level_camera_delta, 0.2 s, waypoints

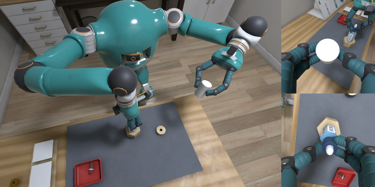R -47 517 221, 0 100 0, 54 0 -84, 16, tips 0 -16 145, 12 17 146, -12 17 146. L 202 400 282, -61 51 -60, -70 0 72, 25, tips 0 22 145, 12 -20 146, -12 -20 146. Base. Camera 1496, -1 84 55, 100 1 0

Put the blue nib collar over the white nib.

R501501501500546500485t500512495i500491497m500492497 L500500500500500500485t500476490i500521491m500520492 B500500500
